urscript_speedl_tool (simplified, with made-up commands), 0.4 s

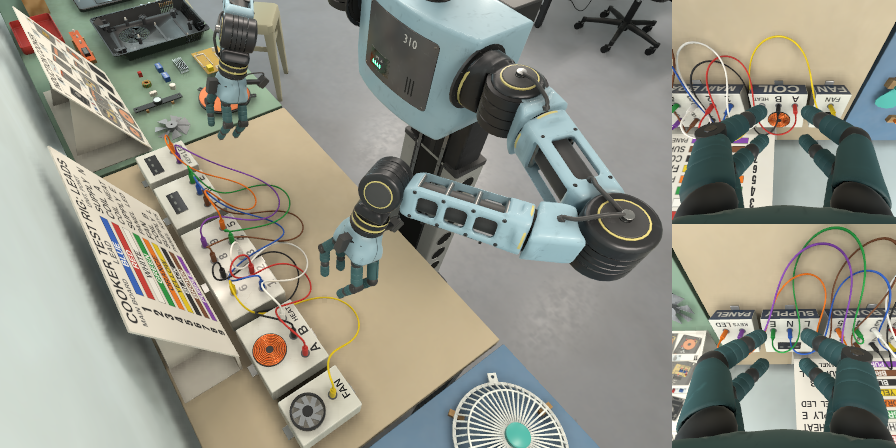R -232 705 806, -25 95 -18, 56 0 -83, 34, tips 18 -25 131, 19 25 131, -19 25 131, -19 -25 131. L 38 703 409, -25 95 -17, 56 0 -83, 34, tips 19 25 131, 19 -25 131, -19 -25 131, -19 25 131. Base. Camera 912, 3 80 60, 100 -4 0

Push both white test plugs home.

halt
